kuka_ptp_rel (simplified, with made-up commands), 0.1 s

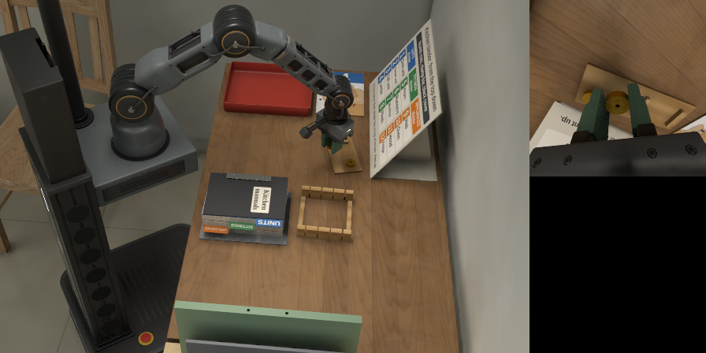R joints 24 50 84 1 47 -40, 544 -208 79, -2 2 -100, -26 96 3, 25. Torso joints 519. Base. Camera -314 -1380 1464, 33 60 -73, 88 -48 0

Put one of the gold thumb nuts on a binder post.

PTP_REL {A1 1.29, A2 -2.73, A3 4.12, A4 0.18, A5 -0.84, A6 -9.47}
GRIP(0.1)
